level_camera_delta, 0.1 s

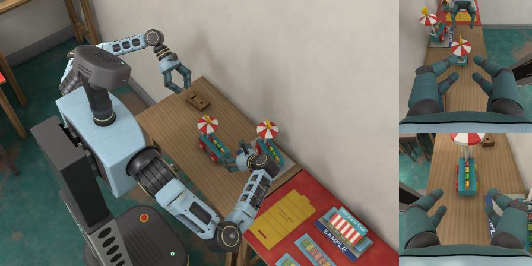R 110 1459 934, -46 64 61, 80 0 60, 77, tips 19 -47 130, 19 47 131, -19 46 131, -19 -46 131. L -87 1333 1176, 48 57 -66, -80 -2 -60, 26, tips 19 21 131, 19 -21 131, -19 -21 131, -19 21 131. Base. Camera 1578, -1 81 58, 100 2 0

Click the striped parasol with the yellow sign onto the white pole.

R517464468500500501499t500500500i500500500m500500500r500500500 L500500500500500500499t500500500i500499500m500500500r500500500 B500500500
